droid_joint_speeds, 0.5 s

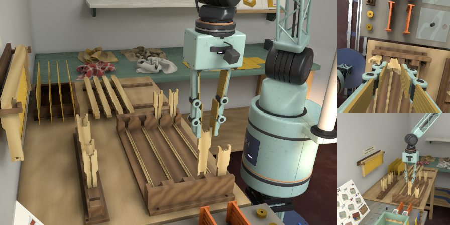R joints -40 16 120 0 43 124, 474 372 228, 0 0 -100, 99 10 0, 34. Torso joints 57. Base. Camera 743 1097 621, -21 -88 -42, -98 21 4

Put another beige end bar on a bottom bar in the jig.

[0.00, 0.06, 0.05, 0.00, -0.11, 0.00, 1.00, 0.000, 0.000, 0.000, 0.000]
